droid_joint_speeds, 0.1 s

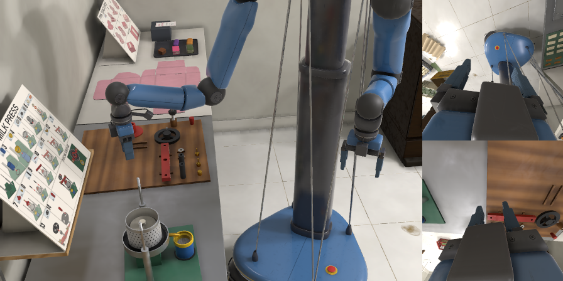R joints 43 16 93 0 -109 2, 408 -518 150, 1 1 -100, -70 -72 -1, 44. L joints 0 -35 141 0 -106 0, 219 215 154, 0 0 -100, 0 -100 0, 94. Torso joints 739. Base. Camera 1492 370 1115, -73 -38 -57, -43 90 -5

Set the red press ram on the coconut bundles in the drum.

[0.54, -0.15, 0.02, 0.00, 0.12, -0.54, 0.54, 0.00, 0.00, 0.00, 0.00, 0.00, 0.00, 0.00, 0.000, 0.000, 0.000, 0.00]
